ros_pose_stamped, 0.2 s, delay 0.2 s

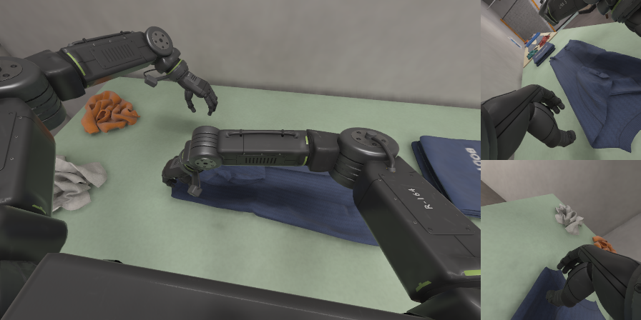R 350 212 870, 0 0 -100, 7 100 0, 40, tips 13 13 104, 18 65 105, 3 66 105, -10 66 102, -23 68 92. L 580 204 945, 0 0 -100, 3 100 0, 40, tips 13 -13 104, 18 -65 105, 4 -66 105, -11 -66 102, -23 -68 92. Base. Head 9 54. Camera 126 12 1345, 57 9 -81, 15 -99 0
right_pose: {position: {x: 0.3501, y: 0.2120, z: 0.8701}, orientation: {x: -0.035, y: -0.999, z: 0.000, w: 0.001}}
right_gripper: {position: 0.0398}
right_thumb: {thumb_x: 0.0128, thumb_y: 0.0133, thumb_z: 0.1041}
right_index: {index_x: 0.0175, index_y: 0.0655, index_z: 0.1052}
right_middle: {middle_x: 0.0032, middle_y: 0.0659, middle_z: 0.1049}
right_ring: {ring_x: -0.0103, ring_y: 0.0663, ring_z: 0.1023}
right_little: {little_x: -0.0232, little_y: 0.0680, little_z: 0.0917}
left_pose: {position: {x: 0.5802, y: 0.2042, z: 0.9450}, orientation: {x: -0.017, y: -1.000, z: -0.002, w: 0.001}}
left_gripper: {position: 0.0401}
left_thumb: {thumb_x: 0.0130, thumb_y: -0.0127, thumb_z: 0.1041}
left_index: {index_x: 0.0177, index_y: -0.0653, index_z: 0.1051}
left_middle: {middle_x: 0.0037, middle_y: -0.0656, middle_z: 0.1054}
left_ring: {ring_x: -0.0105, ring_y: -0.0662, ring_z: 0.1023}
left_little: {little_x: -0.0233, little_y: -0.0677, little_z: 0.0916}
base: {forward: 0.0000, left: 0.0000, turn_left: 0.000}
head: {pan: 0.150, tilt: 0.948}

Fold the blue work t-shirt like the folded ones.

right_pose: {position: {x: 0.3483, y: 0.2236, z: 0.8544}, orientation: {x: -0.035, y: -0.999, z: 0.000, w: 0.001}}
right_gripper: {position: 0.0400}
right_thumb: {thumb_x: 0.0129, thumb_y: 0.0130, thumb_z: 0.1041}
right_middle: {middle_x: 0.0032, middle_y: 0.0664, middle_z: 0.1049}
right_ring: {ring_x: -0.0103, ring_y: 0.0661, ring_z: 0.1023}
right_little: {little_x: -0.0232, little_y: 0.0679, little_z: 0.0917}
left_pose: {position: {x: 0.5856, y: 0.2008, z: 0.8819}, orientation: {x: -0.026, y: -1.000, z: 0.001, w: 0.001}}
left_gripper: {position: 0.0403}
left_thumb: {thumb_x: 0.0131, thumb_y: -0.0125, thumb_z: 0.1041}
left_ring: {ring_x: -0.0105, ring_y: -0.0661, ring_z: 0.1023}
left_little: {little_x: -0.0233, little_y: -0.0676, little_z: 0.0916}
base: {forward: 0.0000, left: -0.0001, turn_left: 0.000}
